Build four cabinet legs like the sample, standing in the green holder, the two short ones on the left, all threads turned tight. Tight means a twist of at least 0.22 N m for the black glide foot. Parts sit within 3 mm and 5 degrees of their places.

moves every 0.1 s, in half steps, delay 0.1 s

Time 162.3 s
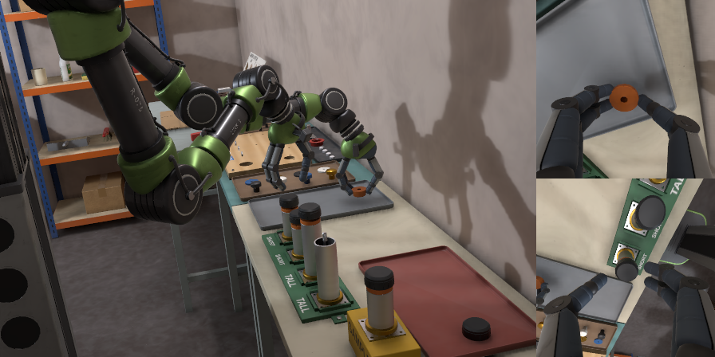C519 R498608557498600498419498441051t500466645i512533646m488533646e442583479 L541638605498600501594502467030t500523644i512476646m488477646e445569580

R571458386500528500500 L462444366500518500500
R575486378499530502500 L462446366499518502500
R579504376499530502500 L462446366499518502500
R577520375498530499500 L459446367499518502500
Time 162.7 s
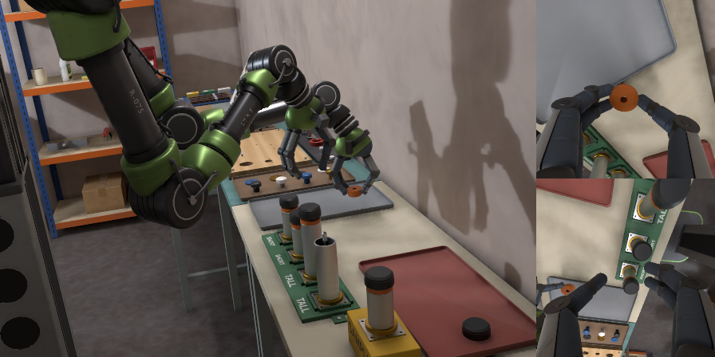C519 R508599540498600499412498453051t500466645i512533646m488533646e444583475 L535630584499600502591502458030t500523644i512476646m488477646e436576571

R576532377498530499500 L460444365499518502500
R575540378498530499500 L460444365499518502500
R573546380498530499500 L462444366499518502500
R574550383498530499500 L461446368499518502500
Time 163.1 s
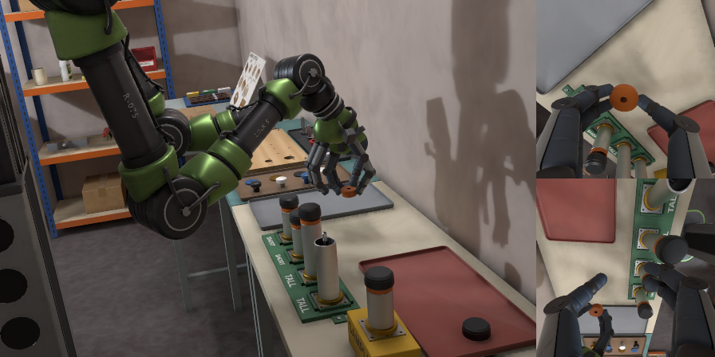C519 R521604521497600499405497468051t500466645i512533646m488533646e444584468 L530621563498600502586502449030t500523644i512476646m488477646e430579564

R574554383500530497500 L461446368500518500500
R572556384500530497500 L461446368498518499500
R572558384500528497500 L461444368498520499500
R571556386498528499500 L461444368499520502500
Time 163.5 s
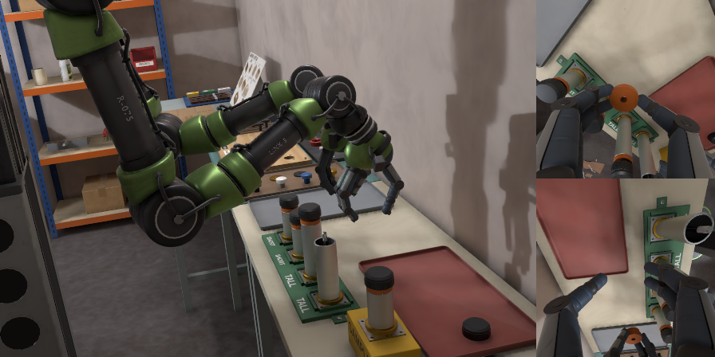C519 R533612503497600500401497485051t500466645i512533646m488533646e445585464 L524613542499600502580502441030t500523644i512476646m488477646e427580558

R572556384498528499500 L461446368499518502500
R572556384498530499500 L461446368499518502500
R572556384500530497500 L461450368499518502500
R571556386500530497500 L459456364499520502500
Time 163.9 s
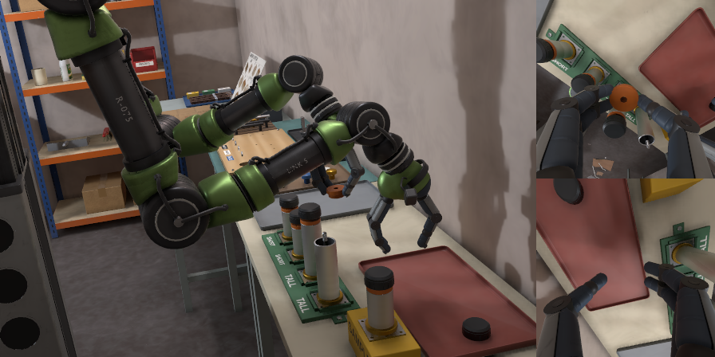C519 R545621484497600500400497500051t500466645i512533646m488533646e448584462 L518604521499600502574502433030t500523644i512476646m488477646e428580552

R570556387500528497500 L459466364499518502500
R569554392498526499500 L461486368498518499500
R563550400498524499500 L464508383498516499500
R552540417498522499500 L472528415498512499500
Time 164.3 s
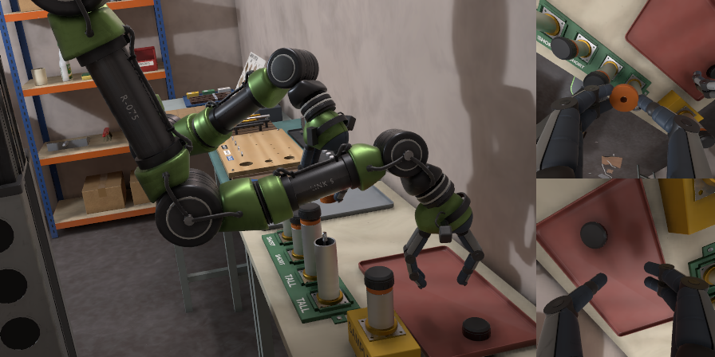C519 R557630466497600501401497516051t500466645i512533646m488533646e456582459 L512598499498600502567503425030t500523644i512476646m488477646e430578544

R539530437500516497500 L481538447
R526518460498512499500 L488536473
R514510475 L493526489499502502500
R507502491
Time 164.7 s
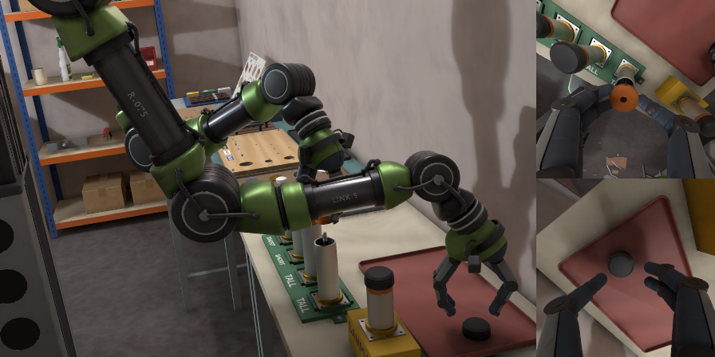C519 R565637454497600501403497526051t500466645i512533646m488533646e462580457 L509604488499600502563502422030t500523644i512476646m488477646e428578541

hold
hold
hold
hold
hold
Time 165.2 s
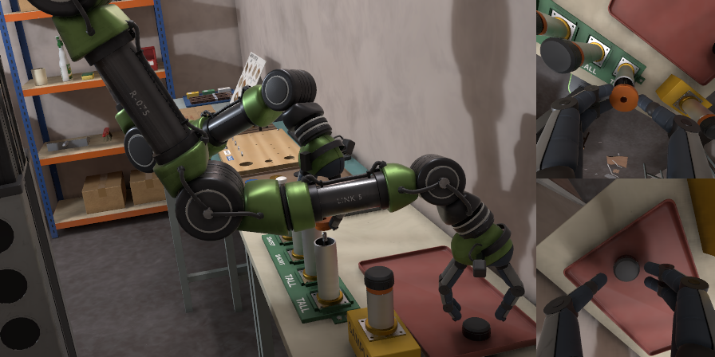C519 R566637453497600501404497527051t500466645i512533646m488533646e464579456 L509605487498600502562502422030t500523644i512476646m488477646e428578541

hold
Lt500479492m500520493
hold
R498498503 L498500503
R496496505 L496500505
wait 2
L498498503
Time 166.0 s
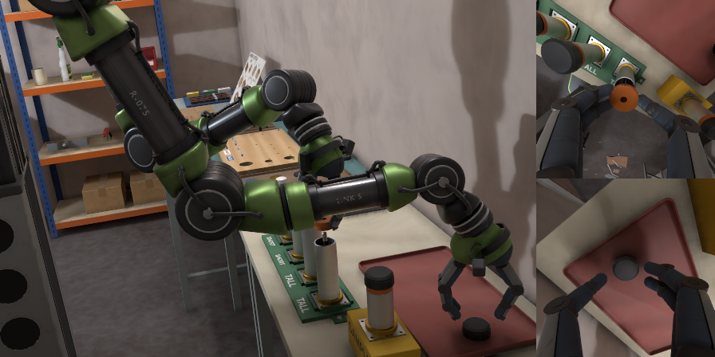C519 R566637453497600501404497527051t500466645i512533646m488533646e464579457 L509606487498600502562502422030t500523644i512476646m488477646e428578541

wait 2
R497504500 L497504500501500498500
R496510502501500498500 L496510499502502497500
R496518502 L494524501
R496524502 L494534501
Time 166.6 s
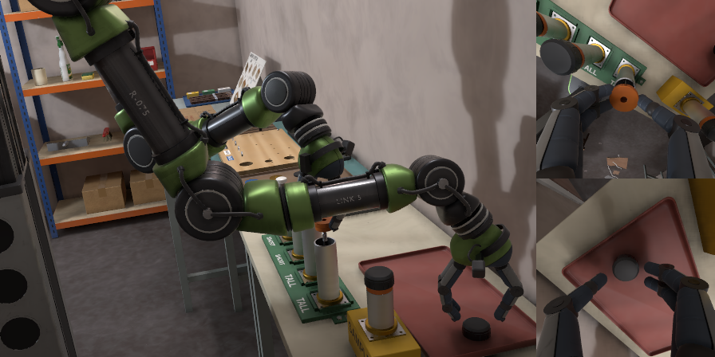C519 R566638453498600501404498527051t500466645i512533646m488533646e463579457 L509607487499600502562503421030t500523644i512476646m488477646e428578541

R497526500 L496540502
R497526500 L497538500
R499520502 L497530500
R499514502 L497520500
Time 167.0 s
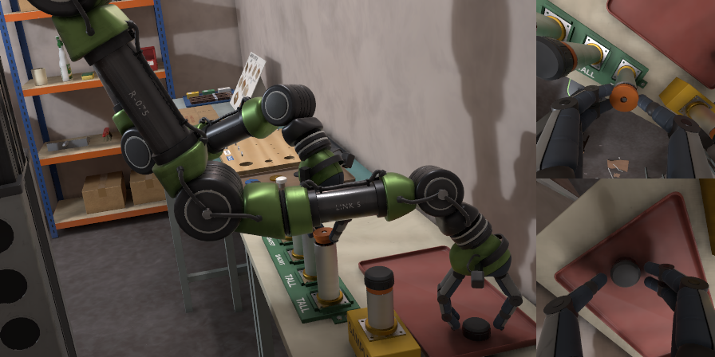C519 R565642453498600501404498527051t500466645i512533646m488533646e463580457 L509613487499600503562503421030t500523644i512476646m488477646e426579542

hold
L498504503
hold
hold
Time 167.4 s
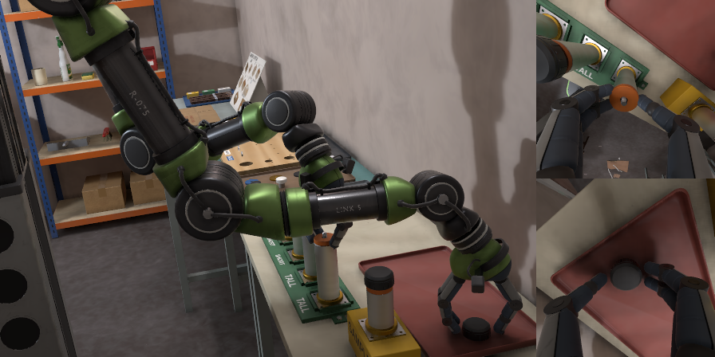C519 R566644454498600501404498527051t500466645i512533646m488533646e464579457 L509615487499600503562503421030t500523644i512476646m488477646e426579542

hold
Rt500504500i500496500m500496500 Lt500484495i500516495m500515495
Rt500508500i500493500m500493500 Lt500495499i500505499m500505499
Rt500507499i500495499m500495499 Lt500501500i500499500m500499500
Rt500502500i500498500m500498500 L497500500t500502500i500498500m500498500
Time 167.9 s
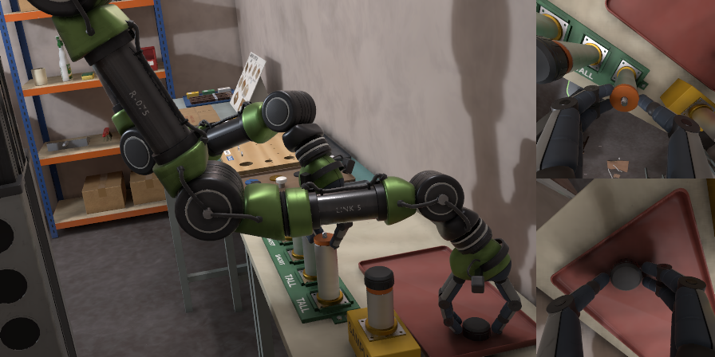C519 R566644454498600501404498527042t500470645i512529646m488529646e464579457 L509615488499600503562503421031t500524645i512476646m488477646e426579542

Rt500501500i500496500m500496500 Lt500502500i500497500m500497500
Rt500499501i500501501 Lt500503500i500496500m500496500
Ri500501500m500496500 Lt500506500i500494500m500493500
Rt500505499i500496499
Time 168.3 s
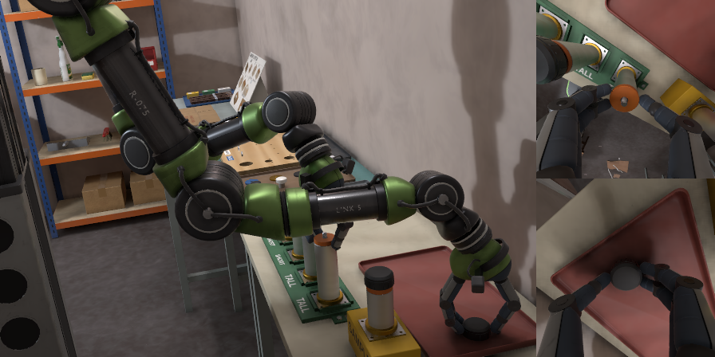C519 R566644454498600501404498527039t500471646i512528647m488526646e464579457 L509615487499600503562503421039t500528645i512472646m488473646e426579542

Rt500515495i500488497m500491497 Li500497500
Rt500516495i500488497m500490497 Lt500502501m500499500
R496496502t500512497i500490498 L499494502
R493484502t500513496i500488497m500488497 L499482502
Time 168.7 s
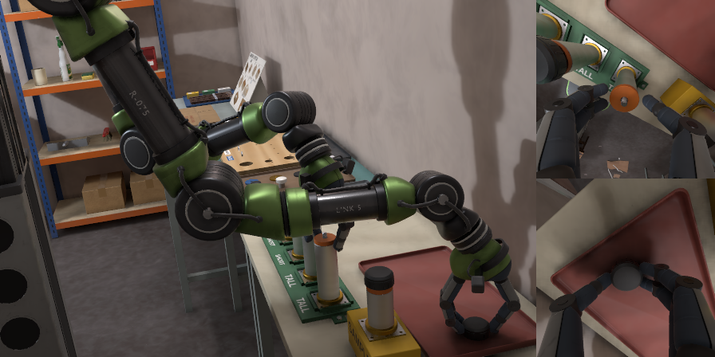C519 R566644454498600501404498527035t500474644i512527646m488525646e464579457 L509615487499600503562503421048t500533645i512468646m488468646e426579542

R488470506t500515495i500486496m500486496 L498462503
R472448516 L495434516500498500500
R455432528t500516495i500485496m500486496 L492414537500496500500
R436424539 L488422571500492500500
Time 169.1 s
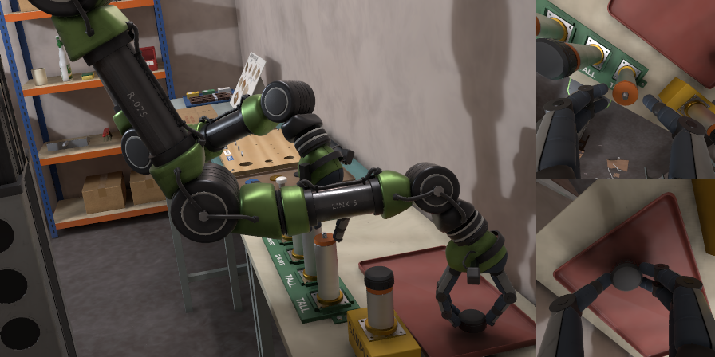C519 R563639455498600501404498527034t500474644i512526646m488525646e462580457 L509609488499600503562503421048t500533646i512468646m488468646e426579542

R423428547t500518494i500483495m500484495 L483444601499490502500
R415434550t500521493i500482495m500482494 L481470625500486503500
R413438554499500502500t500523492i500480494m500480494 L480484634500486503500
R411440555 L480492636502484501500
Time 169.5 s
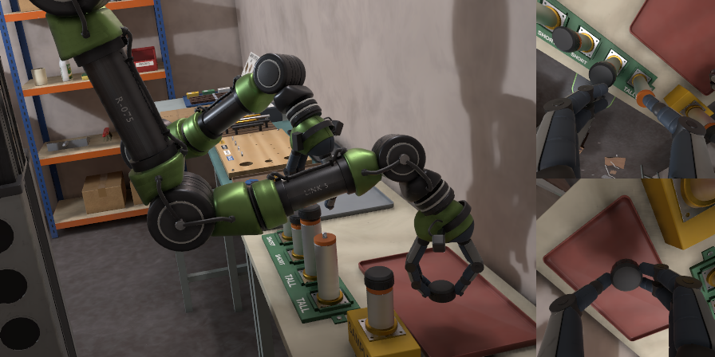C519 R552628462499600501404498527034t500474644i512526646m488525646e452583458 L507600504499600502566502425048t500533646i512468646m488468646e425580547

R411442555 L479496638500486500500
R410444554 L479498638500486500500
R410444554 L479498638500486500500
R410444554 L479498638502484501500
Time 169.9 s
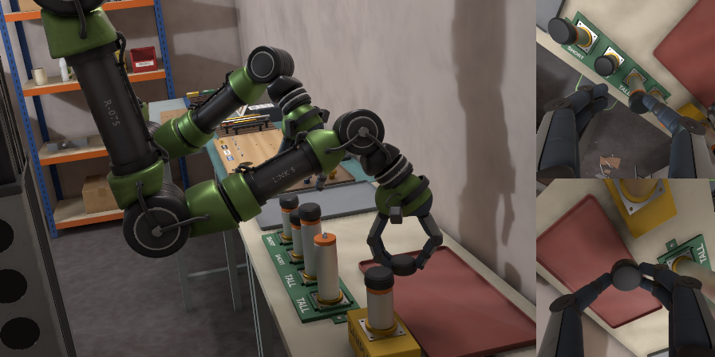C519 R538619470498600501404498527034t500474644i512526646m488525646e441585458 L504599525499600501572502431048t500533646i512468646m488468646e418583554

R410444554 L479498638502484501500
R410444554t500522492i500481494 L480498636502484501500
R410444554 L480498636502486501500
R412446551 L481498632500486500500
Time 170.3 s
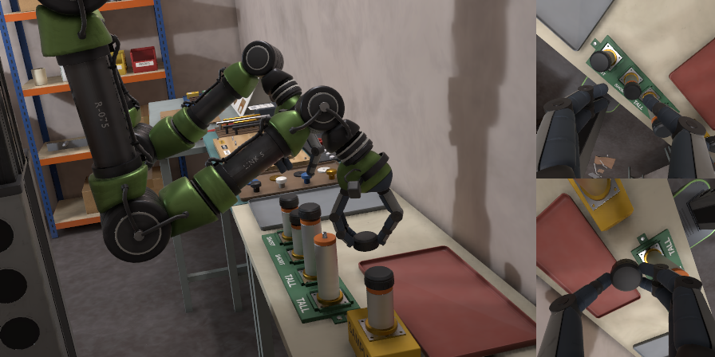C519 R524610479498600500404498527034t500474644i512526646m488525646e433586458 L501599547498600501578502437048t500533646i512468646m488468646e413584560

R416454549 L481498622500486500500
R432468541 L484496602
R447486532 L487498579502492501500
R467500520 L492498552
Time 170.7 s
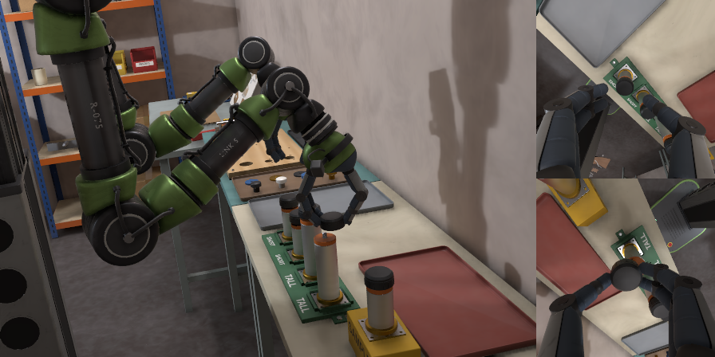C519 R512604486498600500404498527034t500474644i512526646m488525646e428586456 L498599566498600500582502442048t500533646i512468646m488468646e410585563

R480506510t500516496i500485496m500486496 L495498532502496501500
R490506503t500514496i500487496m500487496
hold
hold
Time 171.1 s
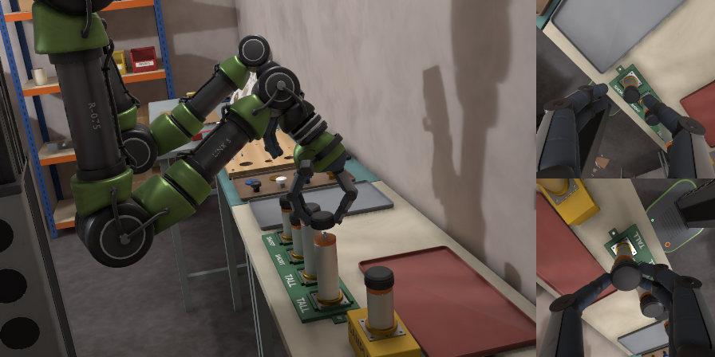C519 R508604488498600501404498527034t500474645i512526646m488525646e425586454 L497599571497600501583503444048t500533646i512468646m488468646e411585565

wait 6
R500500497 L498500499
hold
hold
hold
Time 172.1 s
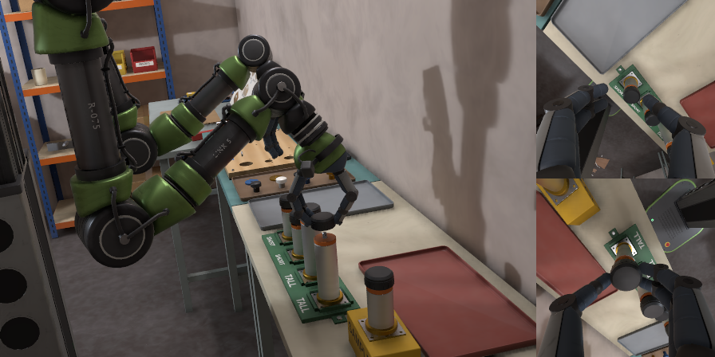C519 R509605488498600501404497527034t500474645i512526646m488525646e425586454 L497599571497600501583503444048t500533646i512468646m488468646e411585565

hold
R498508499500502500500
R500516500
R500524500
R500524500
R499520502
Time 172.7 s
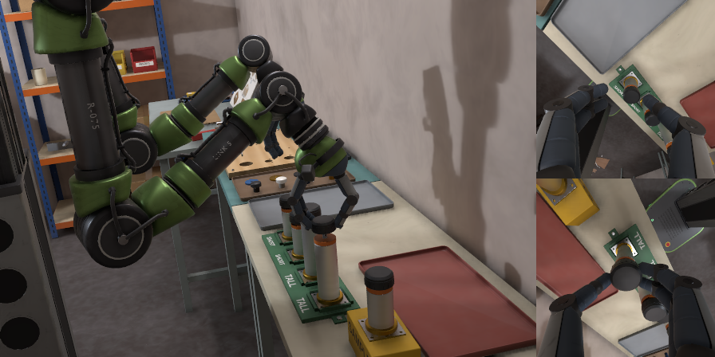C519 R509607488497600501404497528034t500474645i512526646m488524646e425586454 L497599571497600501583503444048t500533646i512468646m488468646e411585565

R497514500
hold
R498504499
Rt500518495i500485496m500485495
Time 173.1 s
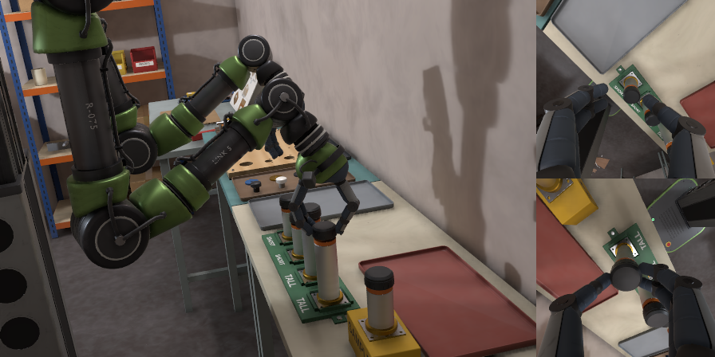C519 R509609488497600501404497528034t500473645i512525646m488524646e424586454 L497599571497600501583503444048t500533646i512468646m488468646e411585565

Rt500521493i500483495m500483494
Rt500524492i500481494m500481494
hold
R498498499
Rt500523492
hold
L497498498
R498500499t500514496i500488497m500488497
Rt500502500i500498500m500498500
Rt500499500i500501500m500501500
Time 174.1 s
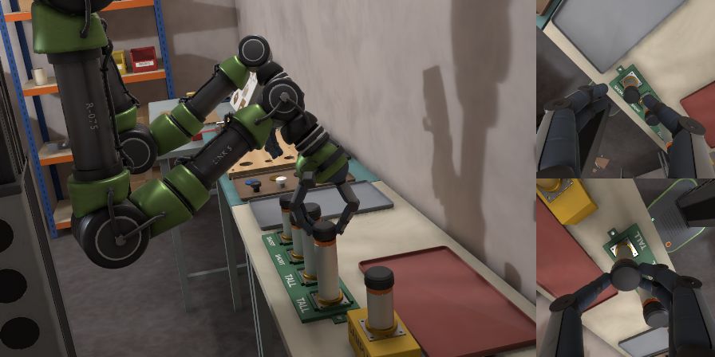C519 R509609488497600501404497528034t500473645i512525646m488524646e424586454 L497599571497600501583503444048t500533646i512468646m488468646e411585565

Rt500498500i500502500m500502500
Rt500497500i500503500m500503500
Rt500494500i500506500m500507500
Rt500494500i500507500m500508500
Rt500496500i500504500m500506500
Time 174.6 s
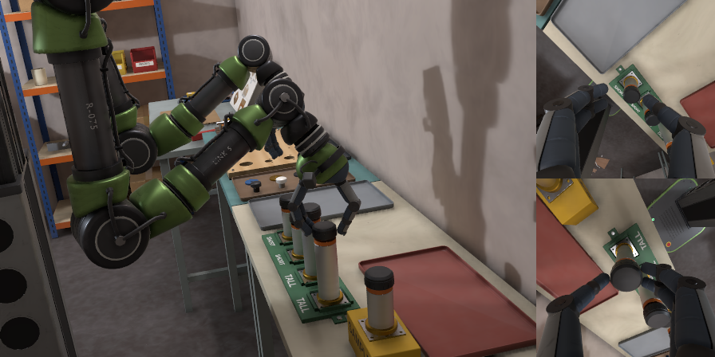C519 R509609488497600501404497528045t500468645i512531646m488530646e424586454 L497599571497600501583503444048t500533646i512468646m488468646e411585565

hold
hold
R497496500i500501501
R498494499
R498484499
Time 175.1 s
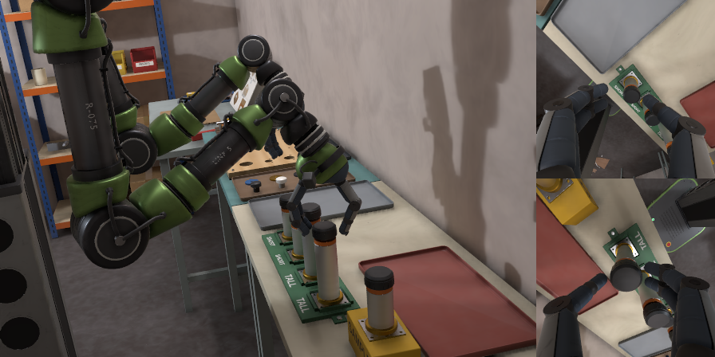C519 R509609488497600501404497528051t500465645i512534646m488534646e424586454 L497599571497600501583503444048t500533646i512468646m488468646e411585565

R498472499
R498466499
R497472500
hold
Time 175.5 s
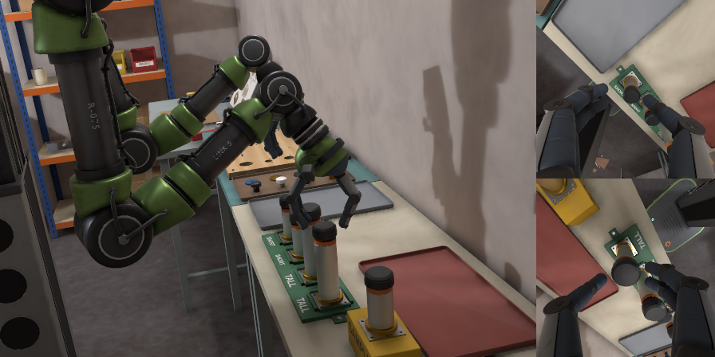C519 R509605488498600501404497528052t500465645i512534647m488534646e425586454 L497599571497600501583503444048t500533646i512468646m488468646e411585565

hold
R497498498
hold
hold
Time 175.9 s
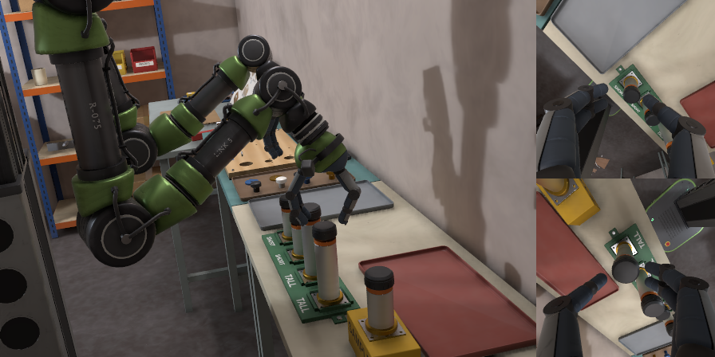C519 R509604488497600501404497528052t500465645i512534647m488534646e426586455 L497599571497600501583503444048t500533646i512468646m488468646e410585565

R498492499e502494501 L498492499e500494500
R497480500e502480501 L498480499e500480500
R499462502e502462501 L500462500e500462500
R497444500e503450502 L497444500e503448500
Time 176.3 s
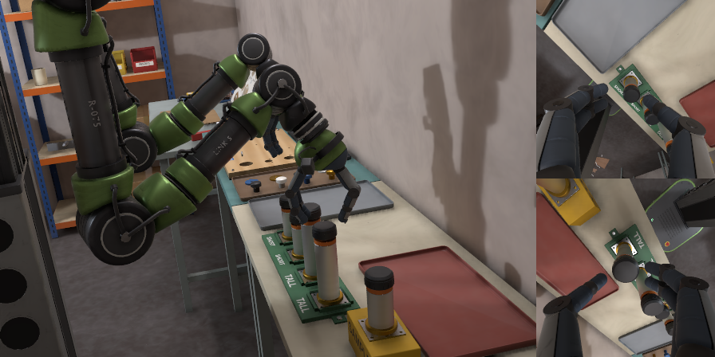C519 R509603488497600501404497528052t500465645i512534647m488534646e426586455 L497597571497600501583503444048t500533646i512468646m488468646e411584565

R498430499e508444503 L497430500e506442502
R498432499e505442504 L497432500e504442501
R498436499e505442504 L498434499e504442501
R497440500e502442501 L498440499e503442500
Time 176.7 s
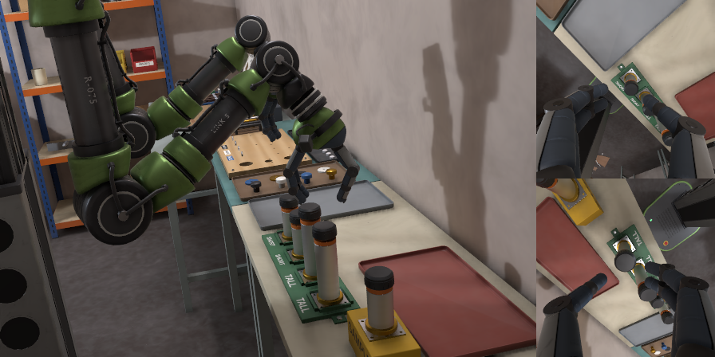C519 R509592488498600501404497528052t500465645i512534647m488534646e427577455 L497587571497600501583503444048t500533646i512468646m488468646e411576565

R497442500e502442501 L498442499e500442500
R497440500e502442501 L498442499e500442500
R498444499e500442500 L498444499e500442500
R498452499e497442498 L497452500e496444499
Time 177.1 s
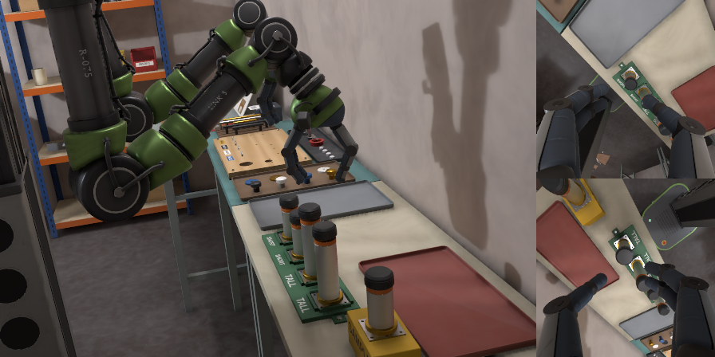C519 R509583488497600501404497528052t500465645i512534647m488534646e427568455 L497578571497600501583503444048t500533646i512468646m488468646e411567565

R498468499e495456496 L497468500e494456498
hold
hold
hold
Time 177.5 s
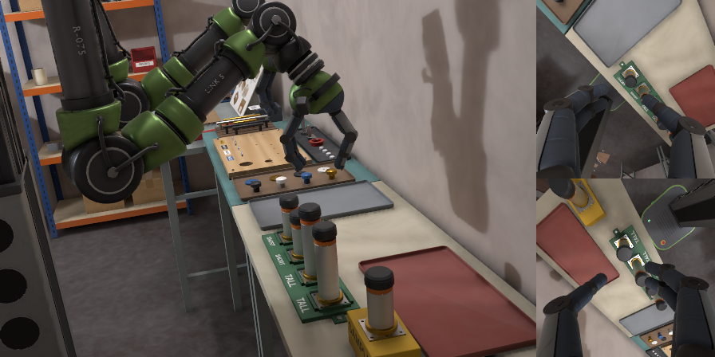C519 R509578488497600501404497528052t500465645i512534647m488534646e426560455 L497573571497600501583503444048t500533646i512468646m488468646e410559565

hold
B498500499
B490502492
B477506482
L491494498501500498500 B462510471
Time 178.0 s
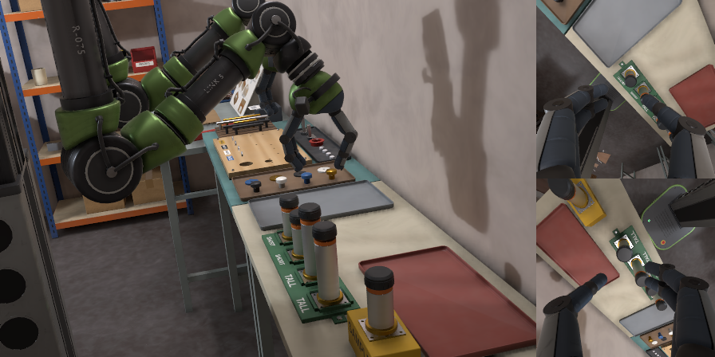C519 R508579487497600501404497529052t500465645i512534647m488534646e424560454 L497573570497600501583503444048t500533646i512468646m488468646e409559564

L484492498 B450514462
B443516456
B441516455
B444515457
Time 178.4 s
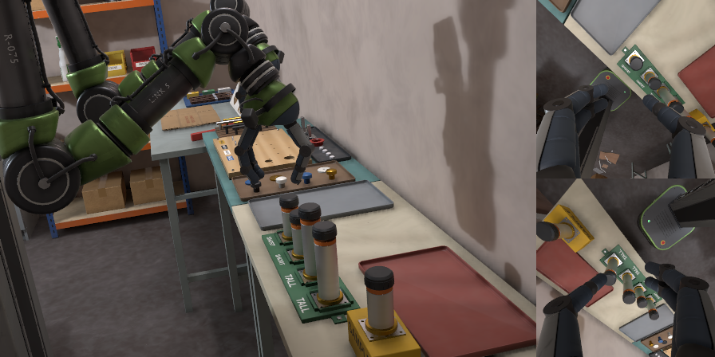C519 R485578474497600501408497538052t500465645i512534647m488534646e399560450 L483573558498600502576503436048t500533646i512468646m488468646e395559562

B451514461
B462511469
B475506480
hold
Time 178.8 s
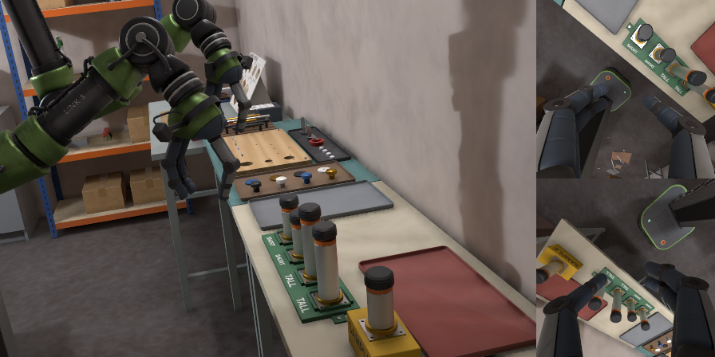C519 R459578464498600501412498548052t500465645i512534647m488534646e373560450 L466572548498600502569503427048t500533646i512468646m488468646e381559560

hold
hold
hold
hold
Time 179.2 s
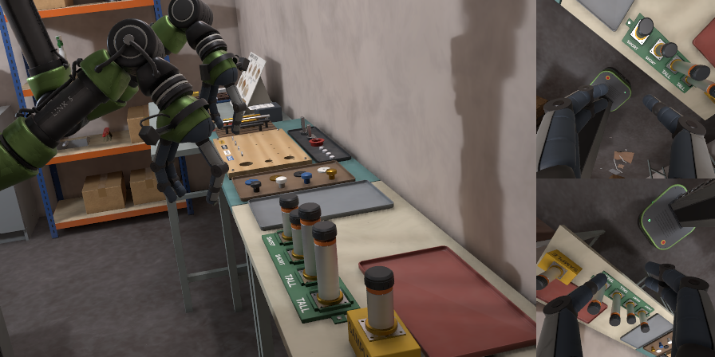C519 R458578462498600501413497550052t500465645i512534647m488534646e369560450 L466573546498600502568503426048t500533646i512468646m488468646e380559560

hold
hold
hold
hold
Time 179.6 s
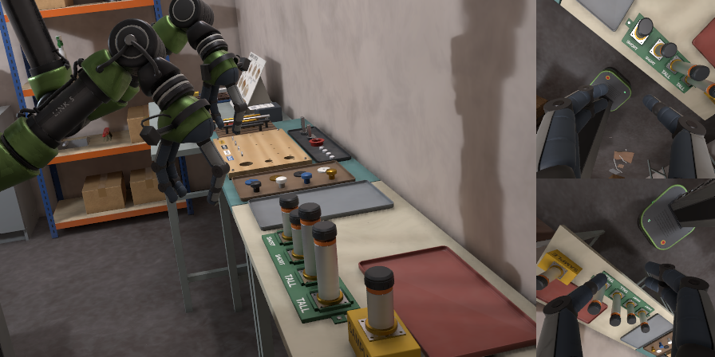C519 R457578462498600501413497550052t500465645i512534647m488534646e369560450 L465573546498600502568503426048t500533646i512468646m488468646e379559560

hold
hold
hold
hold
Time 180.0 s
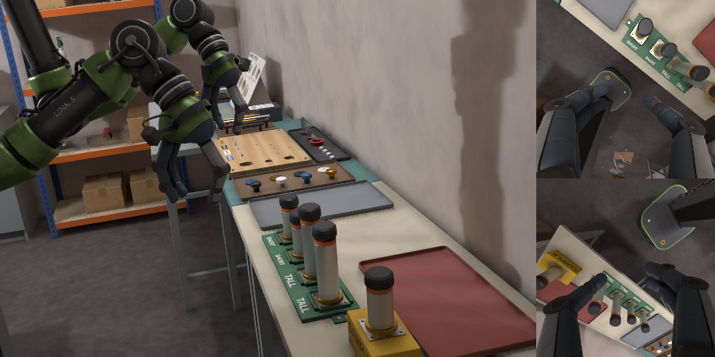C519 R458578462498600501413497550052t500465645i512534647m488534646e369560450 L466573546498600502568503426048t500533646i512468646m488468646e380559560

R508502506500508500500i500499500m500500501 L502508497500508500500t500502500i500498500m500498500
R525510514500520500500 L514522495502518501500
R553520526500538500500m500499500 L531544489502536501500
R576530536500556500500 L547564486503550502500
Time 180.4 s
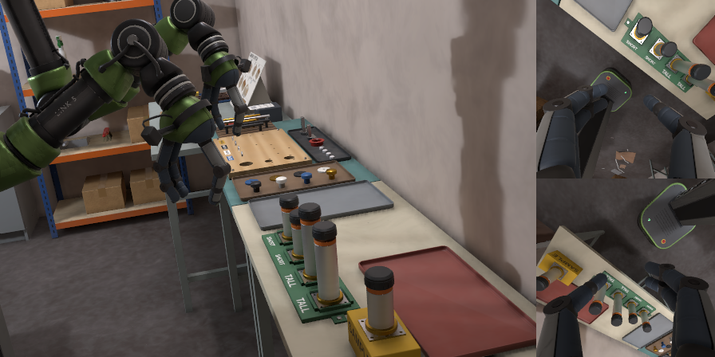C519 R459579463498600501415497553052t500465645i512534647m488534647e371560450 L466574546498600502565503424050t500534646i512467646m488467646e380559560

R590536544500568500500 L556578480503560502500
R597538548500574500500 L559584480504566501500
R599538549501574496500 L557584479504568501500
R596538549502574494500 L557584479504570501500
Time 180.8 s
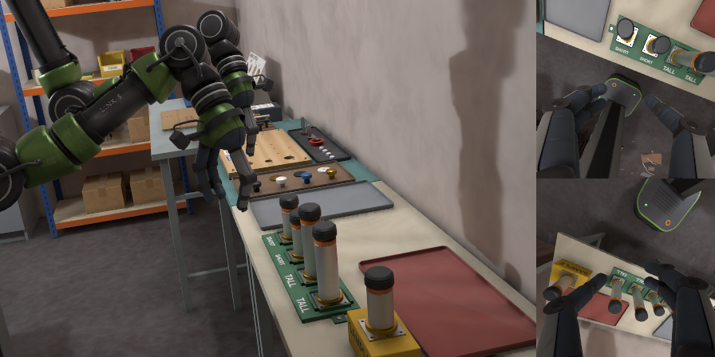C519 R472584469498600503437496577051t500465645i512534647m488533646e386559455 L475585544497600505540506409051t500535646i512466646m488466646e387557560

R594536548504574488500 L558584477504570501500
R594538548505576486500 L558584477504570498500
R596540547507576488500 L558584477504568498500
R598544546507574491500 L560584478504568498500
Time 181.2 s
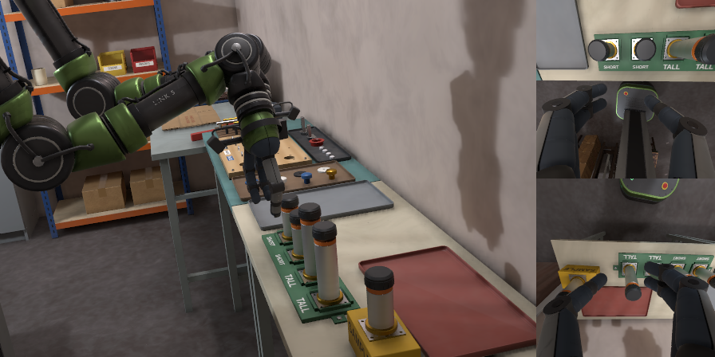C519 R487591477503600505473496596051t500465645i512534647m488533646e402554462 L484599540499600509503509400051t500535646i512466646m488466646e398553558

R594554545505570496500 L560584478504568498500
R586562542504566501500 L556580480504566498500
R565562530501550508500 L544566483502556497500
R539554518499532514500 L531550486502542497500
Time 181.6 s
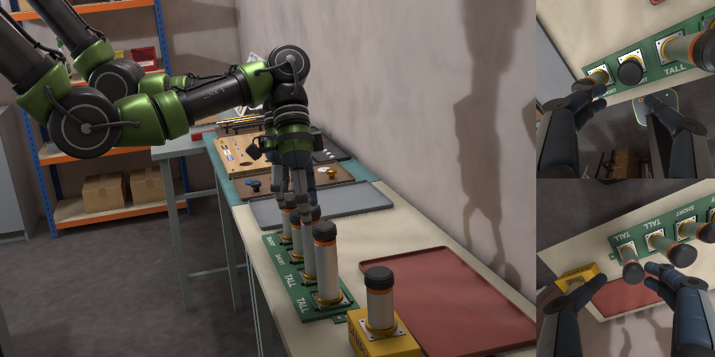C519 R503599485508600505511494599051t500465645i512534647m488533646e420545469 L494613537503599511467511406051t500535646i512466646m488466646e412546556

R515542507497514513500 L515536491
R500532503498504509500 L504528495501512498500
R494522501 L498520499
R496512499500498500500 L498512499
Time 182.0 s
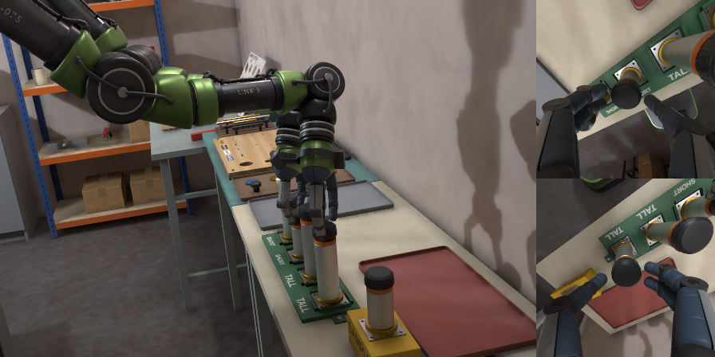C519 R509608487501600504525496597051t500465645i512534647m488533646e432535473 L499621536506599511450513414051t500535646i512466646m488466646e420541554

R497506500
R498502499500498500500 L497504500
hold
hold
